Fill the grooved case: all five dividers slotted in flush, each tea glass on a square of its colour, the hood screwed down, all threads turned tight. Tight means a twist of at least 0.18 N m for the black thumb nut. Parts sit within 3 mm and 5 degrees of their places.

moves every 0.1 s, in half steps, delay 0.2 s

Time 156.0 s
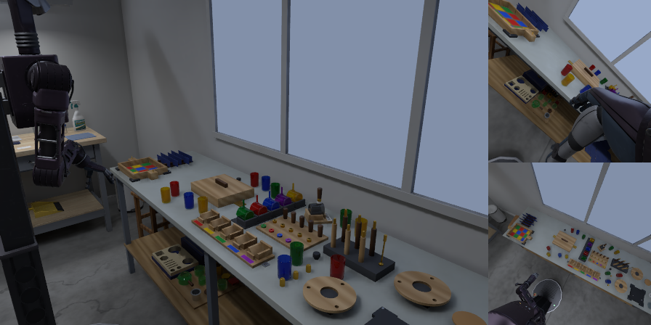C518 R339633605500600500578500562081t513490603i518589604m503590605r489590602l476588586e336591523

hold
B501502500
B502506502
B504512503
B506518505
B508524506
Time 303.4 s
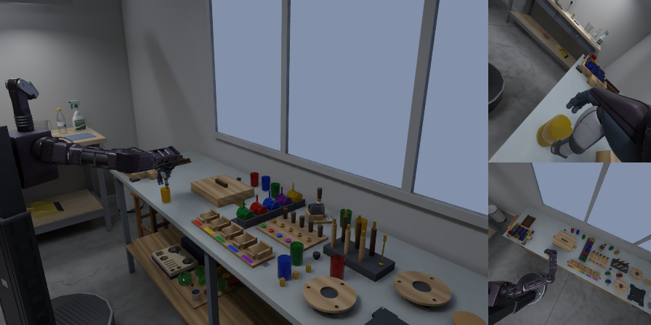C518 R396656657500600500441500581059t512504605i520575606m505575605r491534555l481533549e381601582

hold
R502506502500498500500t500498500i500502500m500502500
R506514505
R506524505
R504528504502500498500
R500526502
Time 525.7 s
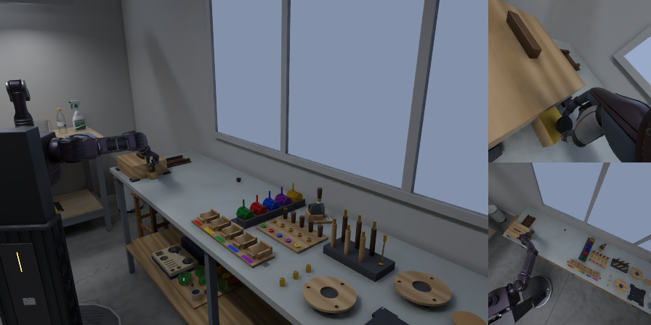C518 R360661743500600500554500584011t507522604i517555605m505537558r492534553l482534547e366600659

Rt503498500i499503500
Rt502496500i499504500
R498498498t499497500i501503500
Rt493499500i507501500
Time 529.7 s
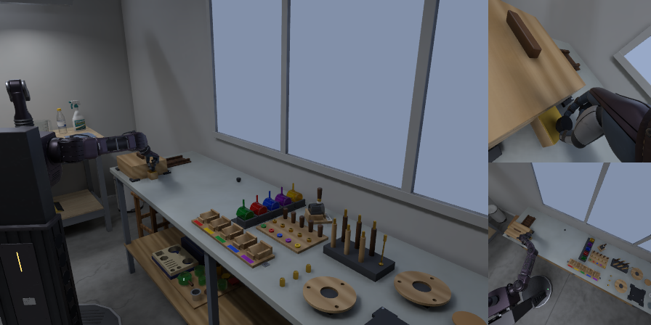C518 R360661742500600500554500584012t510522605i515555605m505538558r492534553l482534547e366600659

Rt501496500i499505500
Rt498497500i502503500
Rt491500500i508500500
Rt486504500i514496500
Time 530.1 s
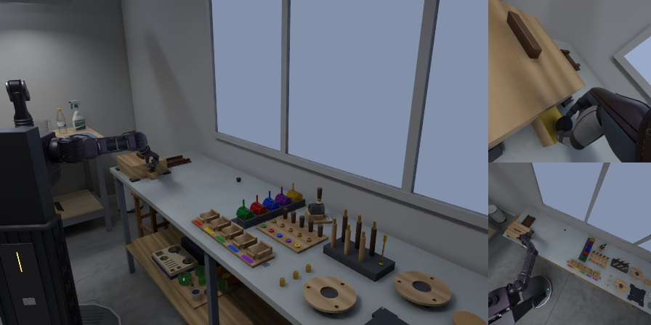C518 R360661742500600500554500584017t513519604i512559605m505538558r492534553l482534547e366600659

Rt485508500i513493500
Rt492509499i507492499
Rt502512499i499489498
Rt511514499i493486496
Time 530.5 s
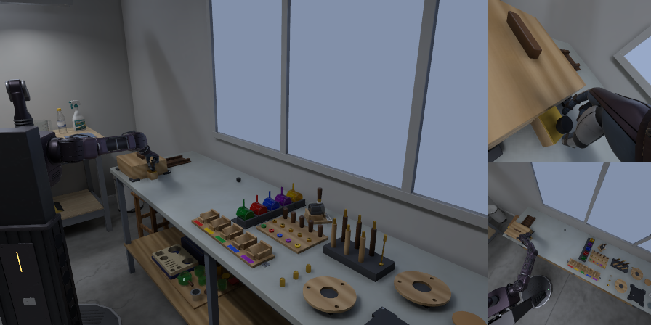C518 R360661742500600500554500584012t497522605i527555605m505538558r492534553l482534547e366600659

Rt513514498i492485495
Rt512507499i493490496
Rt513508499
Rt513509498i493489495
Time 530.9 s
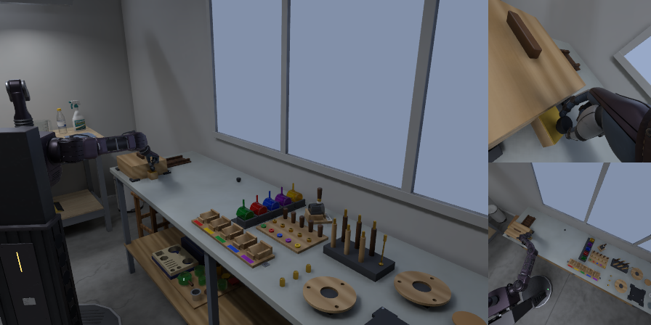C518 R360661742500600499554501584001t499529604i525549605m505538558r492534553l482534547e366600659

Rt514511497i494488495
R498500498t514513495i494488494
Ri494487494
Rt512516494
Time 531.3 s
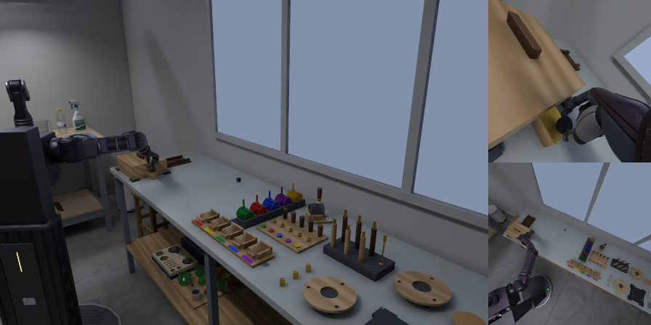C518 R360661743500600500554500584009t503524605i521553605m505538558r492534553l482534547e366600659

Ri497485495
Rt508517494
Rt502498500i498502500
Rt501495500i500505500
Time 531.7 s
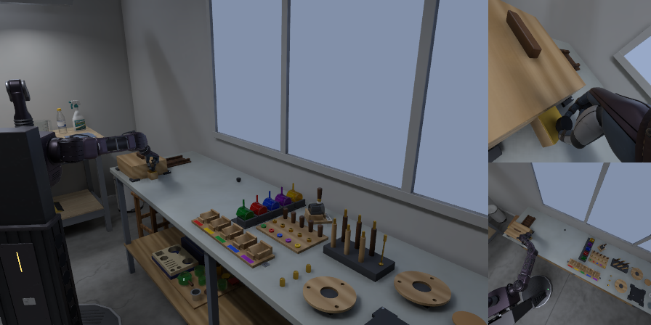C518 R360661742500600500554500584012t512522604i513555605m505538558r492534553l482534547e366600659

Rt499496500
Rt494498500i506502500
Rt487502500i511498500
Rt484507500i514493500
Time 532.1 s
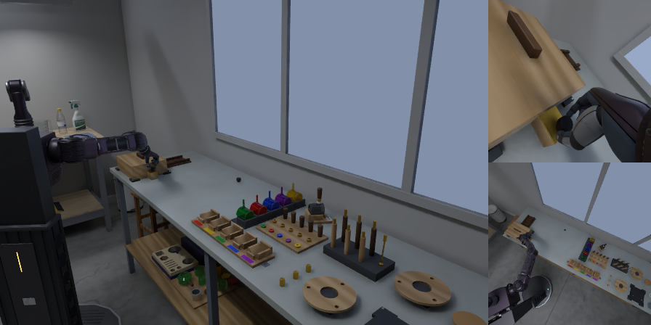C518 R360661742500600500554500584018t512518604i513560605m505538558r492534553l482534547e366600659

Rt489509500i510492500
Rt498511500i503490499
Rt508513499i495487497
Rt513515498i492485495
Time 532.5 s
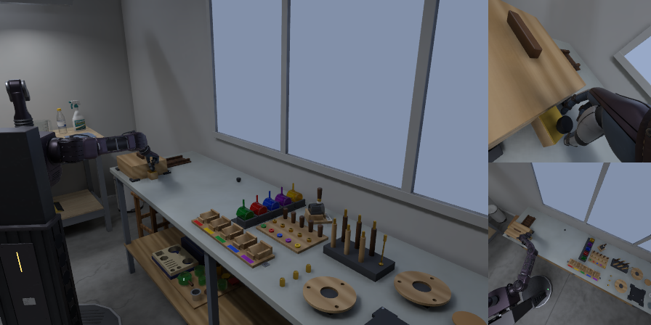C518 R360661742500600499554500584009t496524604i527553605m505538558r492534553l482534547e366600659

Rt514509499i493489496
hold
Rt514509498i493489495
Rt514511497i493489495
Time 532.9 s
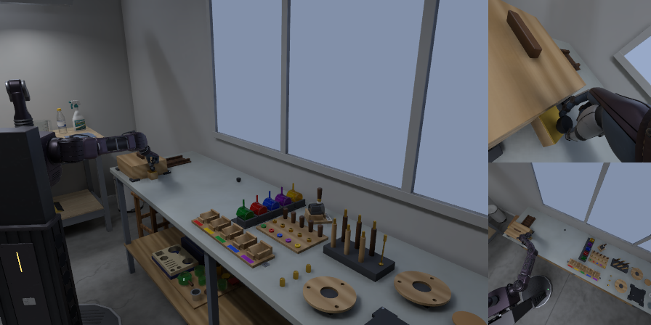C518 R360661742500600500554500584003t500527604i525549605m505538558r492534553l482534547e366600659

Rt514512496i493489494
Rt514514495i493488494
Ri493487494
Rt512516495i495486495
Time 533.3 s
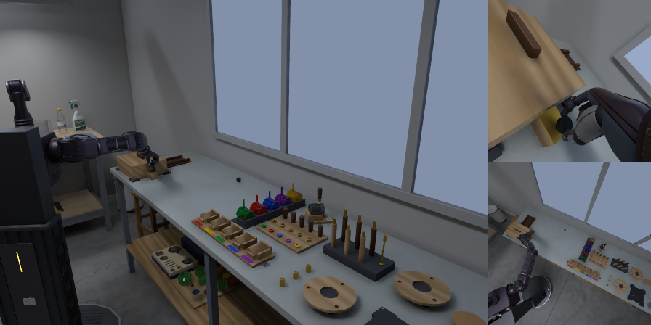C518 R360661743500600500554500584009t504524604i521553605m505538558r492534553l482534547e366600659

Rt510517494
Rt503500499i498501500
Rt501497499i499504500
Rt500496500i499505500
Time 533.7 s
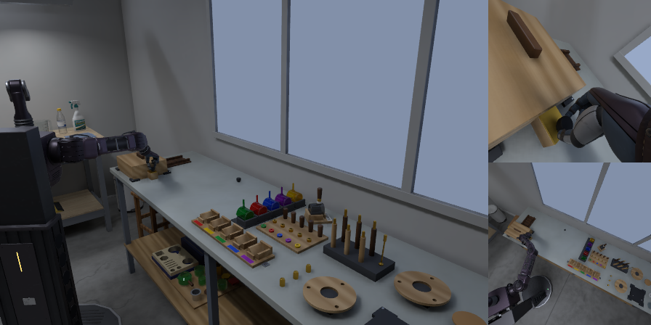C518 R360661742500600500554500584012t513522605i513556605m505538558r492534553l482534547e366600659

Rt496497500i503503500
Rt489500500i509499500
Rt485505500i514495500
Rt486508500i512492500
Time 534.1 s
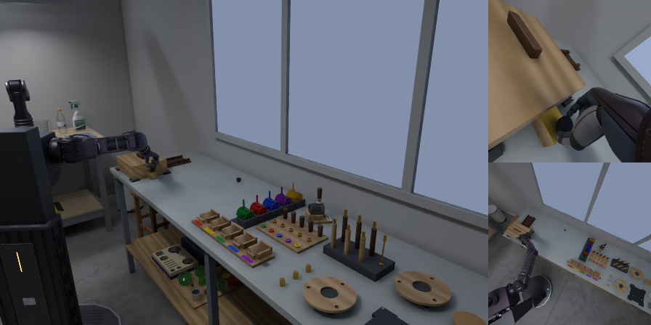C518 R360661742500600500554500584019t511518604i514560605m505538558r492534553l482534547e366600659

Rt494510500i506491499
Rt504512499i497488497
Rt512515498i492485495
Rt515510499
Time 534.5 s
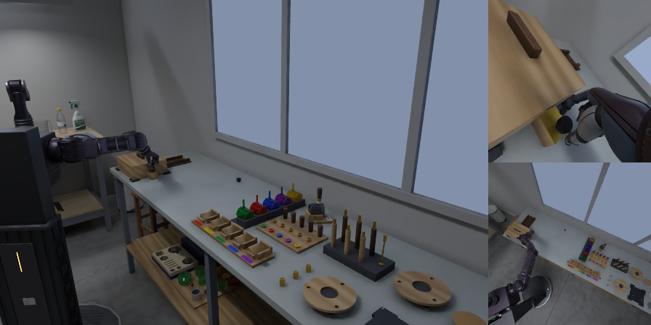C518 R360661742500600500554500584009t496524604i528553605m505538558r492534553l482534547e366600659

hold
Rt514509499i493490496
Rt513511497
Rt513512496i492489494
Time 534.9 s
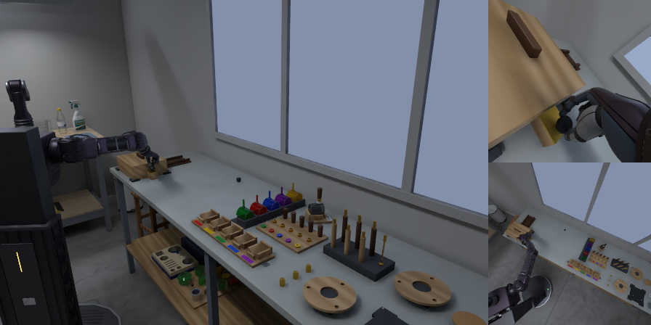C518 R360661742500600500554500584004t501527605i525549605m505538558r492534553l482534547e366600659

Rt513513495
Rt513515495i494487494
Rt512516495i496486495
hold
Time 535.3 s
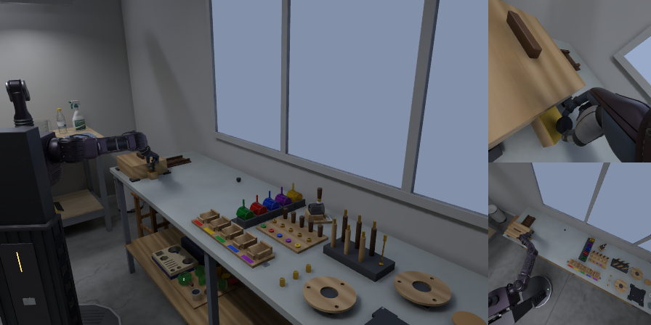C518 R360661743500600500554500584010t506523604i518554605m505538558r492534553l482534547e366600659

Rt504500499i498501500
Rt502498499i499503500
Rt501496499i499505500
Rt499497500i501503500
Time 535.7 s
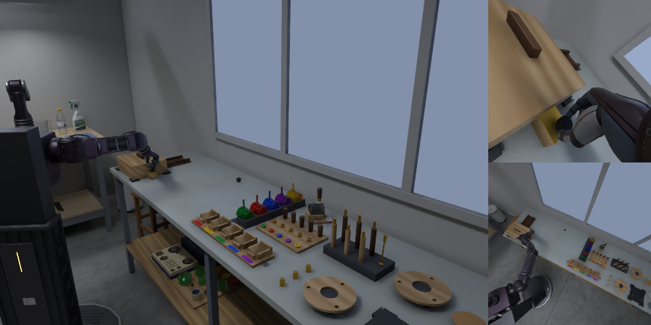C518 R360661742500600500554500584014t512521604i513557605m505538558r492534553l482534547e366600659

Rt492499500i507501500
Rt487503500i513496500
Rt485507500i514493500
Rt490509500i508492500
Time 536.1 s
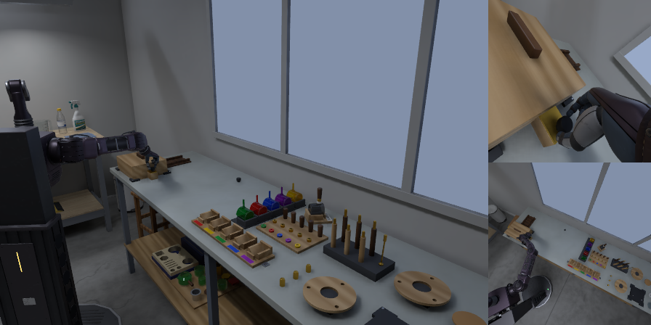C518 R360661742500600500554500584018t508518604i517560605m505538558r492534553l482534547e366600659

Rt500511500i501490499
Rt509514499i493486496
Rt513515498i492485495
Rt514509499i493489496
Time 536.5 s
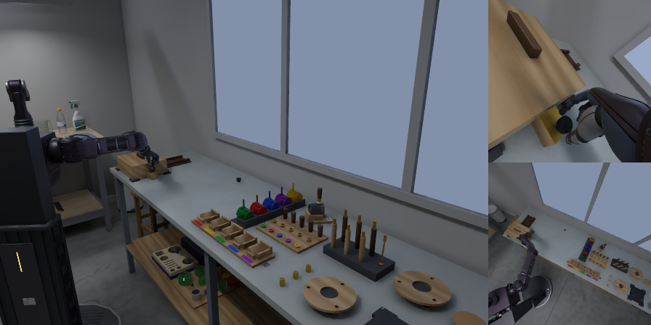C518 R360661742500600499554500584004t497527604i527550605m505538558r492534553l482534547e366600659

hold
Rt514510498i493489495
Rt513511497
Rt514513496i493488494
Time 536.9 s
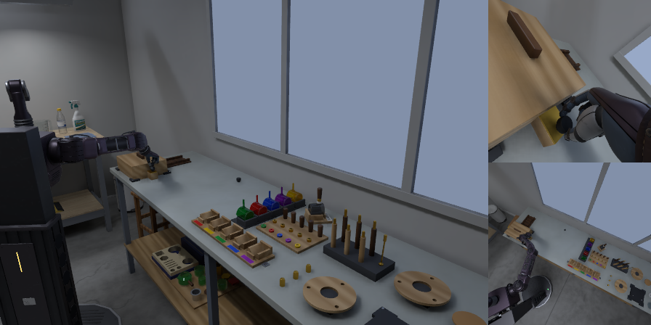C518 R360661742500600500554500584005t501526605i524550605m505538558r492534553l482534547e366600659

Rt513514495
Rt513515494i494487494
Rt511517494
Ri498485495
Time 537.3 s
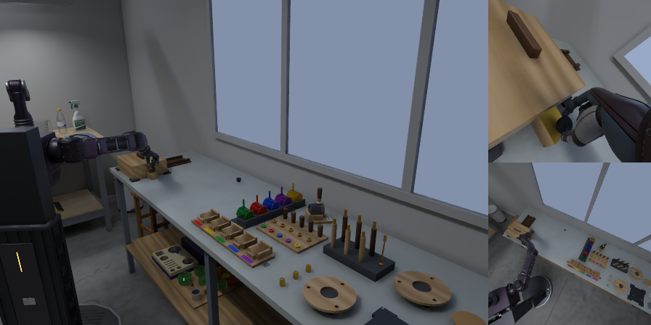C518 R360661743500600500554500584011t507522605i518554605m505538558r492534553l482534547e366600659

Rt503499500i498502500
Rt501496500i498505500
Rt500496500
Rt495498500i503502500
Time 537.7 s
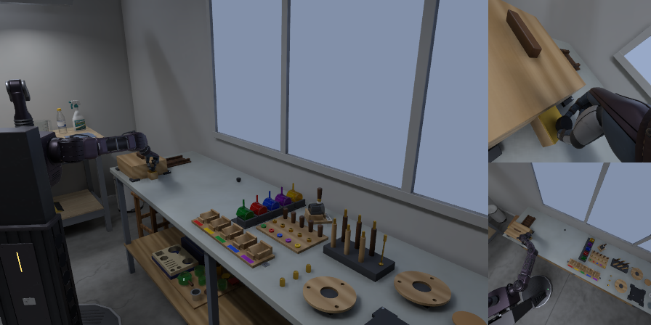C518 R360661742500600500554500584014t512521604i513557605m505538558r492534553l482534547e366600659

Rt489501500i511498500
Rt485506500i515494500
Rt487508500i512493500
Rt496510500i504491499
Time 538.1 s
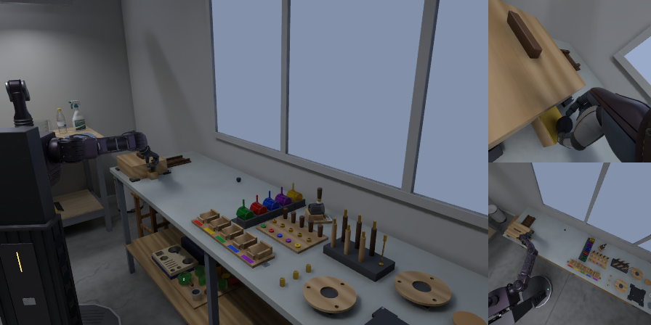C518 R360661742500600500554500584017t505519604i520559605m505538558r492534553l482534547e366600659

Rt506513499i495488497
Rt512515498i491485495
Rt514509499i493489496
Rt514509499
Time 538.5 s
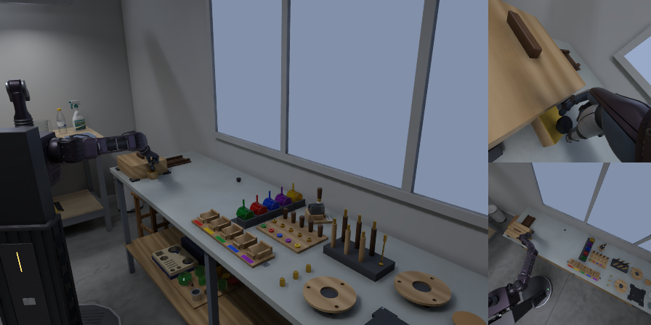C518 R360661742500600499554501584003t498528605i526549605m505538558r492534553l482534547e366600659

Rt514510498
Rt513511497i493489495
Rt513512496
Rt514513495i493488494
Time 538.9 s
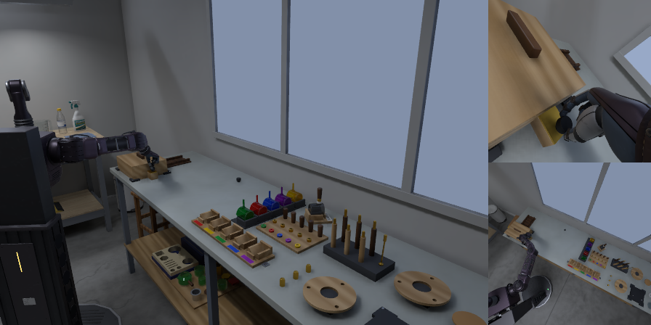C518 R360661742500600500554500584005t501526605i524550605m505538558r492534553l482534547e366600659

Rt513515495i494487494
Rt512516495
Ri498485495
Rt503500499i498501500
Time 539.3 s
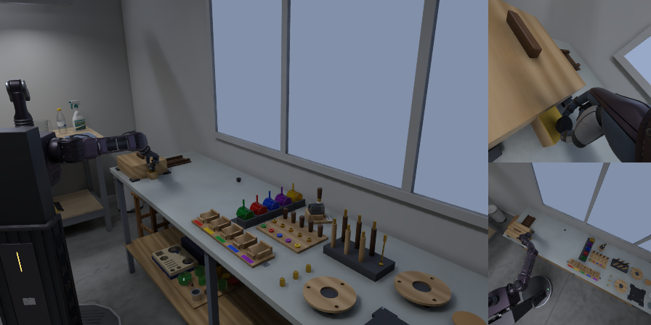C518 R360661743500600500554500584011t508522604i516555605m505538558r492534553l482534547e366600659

Rt502497499i499503500
Rt502496500i499505500
Rt498497500i502503500
Rt491500500i508500500
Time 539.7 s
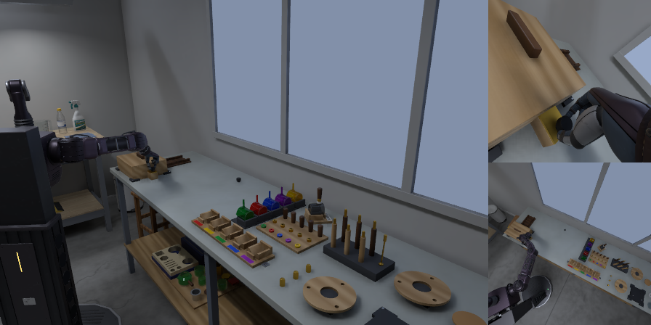C518 R360661742500600500554500584015t512520604i513558605m505538558r492534553l482534547e366600659

Rt485504500i513496500
Rt485508500i513493500
Rt492509500i507492500
Rt503512499i499489498
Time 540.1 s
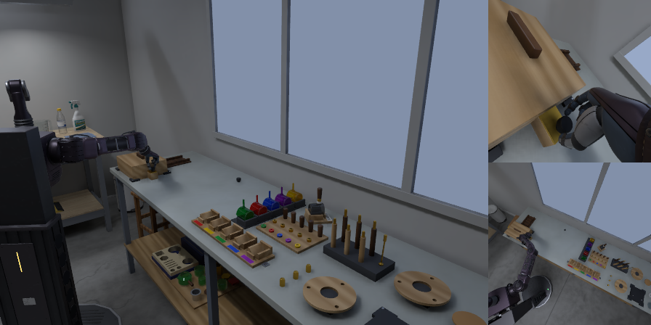C518 R360661742500600500554500584015t502520604i523558605m505538558r492534553l482534547e366600659

Rt511515499i493485496
Rt513514498i492485495
Rt514509499i493489496
hold
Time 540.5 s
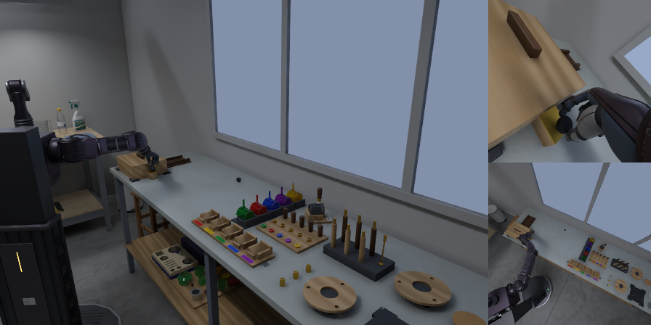C518 R360661742500600499554500584003t499528604i526549605m505538558r492534553l482534547e366600659

Rt514510498i493489495
Rt514512496i493489494
Ri493488494
Rt513514495i493487494
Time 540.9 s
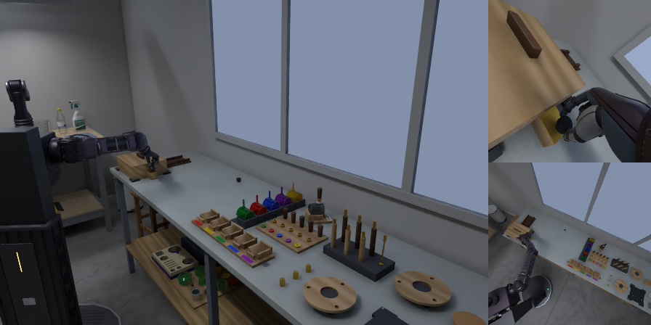C518 R360661742500600500554500584007t502525605i523551605m505538558r492534553l482534547e366600659

Rt512516494
Rt511517494i497485495
Ri500485495
R496498498t502499500i499502500
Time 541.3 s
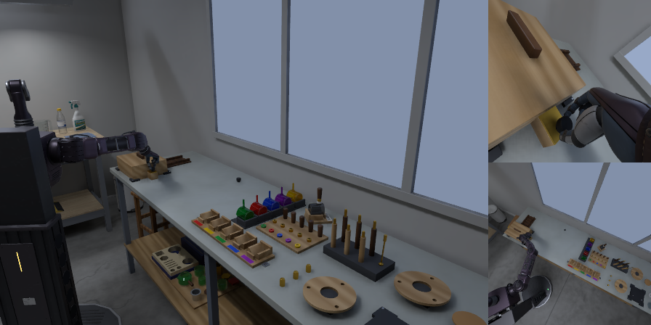C518 R360661743500600500554500584012t509522605i515555605m505538558r492534553l482534547e366600659

Rt500496500i499505500
Rt498496500i500505500
Rt493498500i505502500
Rt487502500i512498500
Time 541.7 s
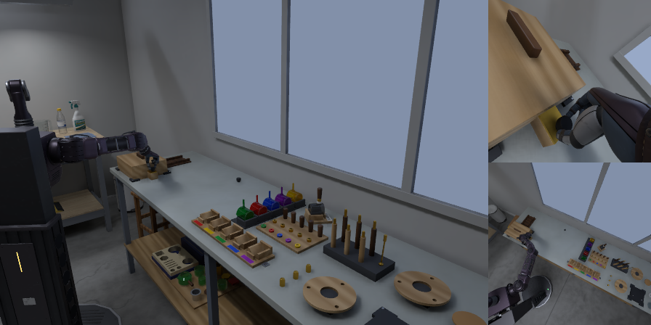C518 R360661742500600500554500584016t513519604i512559605m505538558r492534553l482534547e366600659

Rt485506500i515493500
Rt489509499i510492499
Rt498510499i502490498
Rt508513499i495487497
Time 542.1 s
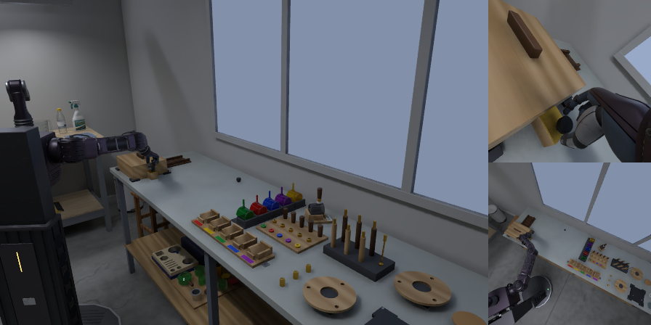C518 R360661742500600500554500584013t499521605i526556605m505538558r492534553l482534547e365600659

Rt513515498i492485495
Rt514509500i493489497
Rt513509499i493490496
Rt514510498i493489495
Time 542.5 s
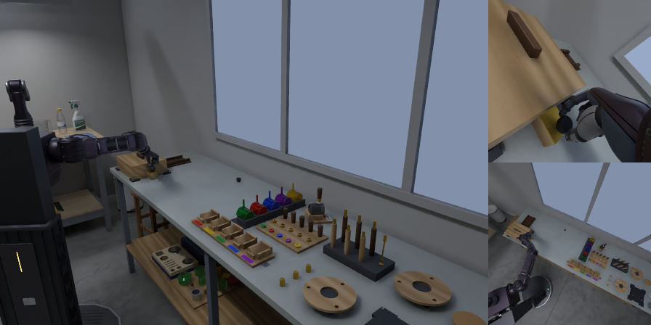C518 R360661742500600499554500584003t499528604i526549604m505538558r492534553l482534547e366600659

Rt513511497i493489495
Rt513513496i493488494
Rt513514495i493488494
Rt513515495
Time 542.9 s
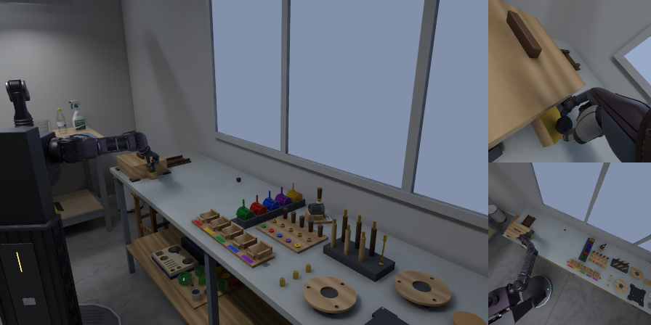C518 R360661743500600500554500584008t503525605i522552605m505538558r492534553l482534547e366600659

Ri497485495
Rt510517494i499485495
Rt503499499i497501500
Rt502496499i498504500
